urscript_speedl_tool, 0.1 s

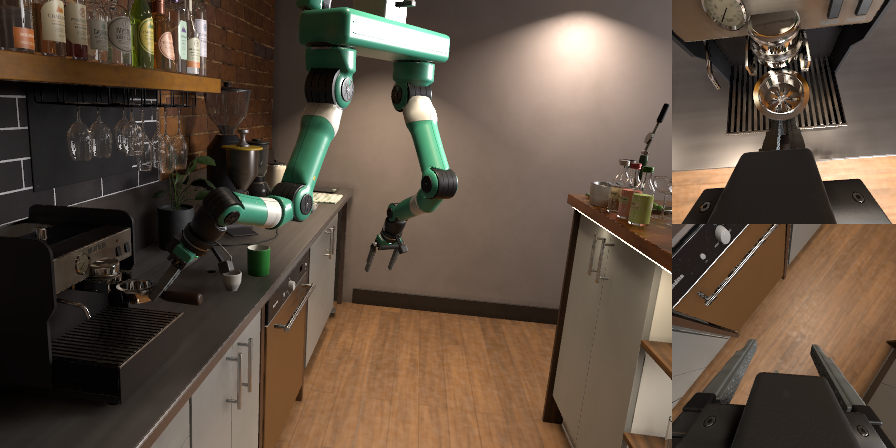R 180 559 1794, -17 90 40, 92 0 39, 80. L -355 409 1057, -58 81 9, 16 0 99, 10. Base. Camera 1471, 1 22 97, 100 -5 0

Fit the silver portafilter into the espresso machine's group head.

speedl(in_tool([0.000, 0.000, 0.000, 0.00, 0.00, 0.00]), a=5) # right
rq_move(0) # right
speedl(in_tool([0.021, 0.002, 0.000, 0.00, 0.00, 0.00]), a=5) # left
rq_move(255) # left
set_base([0.000, 0.000, 0.00])
